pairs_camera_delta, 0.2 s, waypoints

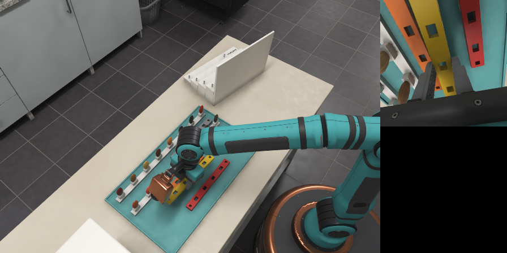R -19 198 1129, -10 66 74, 74 54 -39, 26. Base. Camera 1096, 0 -58 -81

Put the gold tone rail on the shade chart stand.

position x=+10 y=-60 z=-2 rotation rx=+0.2 ry=+0.2 rz=+0.1 grip=-6 | base forward=+0 left=+0 turn_left=+0.0
